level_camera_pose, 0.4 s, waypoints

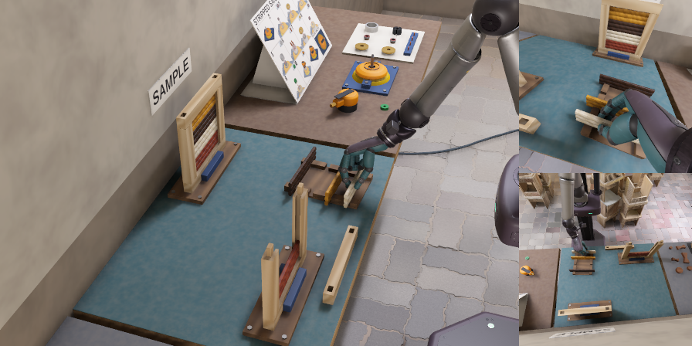R 216 1102 1427, -19 88 -43, -91 0 41, 5, tips 15 37 124, 24 56 125, 6 57 124, -10 40 61, -21 38 54. Base. Camera 1999, -1 60 80, 100 2 0
R554775607481588457409500541005t500500500i500500500m500500500r500500500l500500500 B500500500

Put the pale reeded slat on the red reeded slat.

R552754602481588457408500540000t502518493i498490496m499494497l501500500
